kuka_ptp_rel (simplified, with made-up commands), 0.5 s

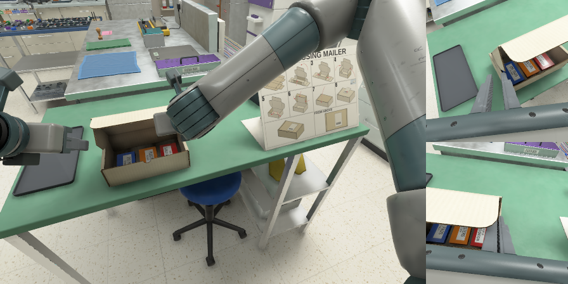R joints 119 24 -118 131 -131 77 117, 626 -81 134, 77 1 -63, 0 -100 -1, 2. L joints 126 47 -117 138 -120 62 83, 581 166 163, 66 -20 -72, -31 -95 -2, 19. Torso joints 605. Base. Camera 135 -24 489, 72 -24 -65, -31 -95 0

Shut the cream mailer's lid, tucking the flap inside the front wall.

R: PTP_REL {A1 0.06, A2 -0.05, A3 0.05, A4 -0.07, A5 0.13, A6 -0.02, A7 -0.07}
R: GRIP(0.0)
L: PTP_REL {A1 5.70, A2 -5.93, A3 1.08, A4 -15.89, A5 33.62, A6 3.70, A7 -49.44}
L: GRIP(42.8)
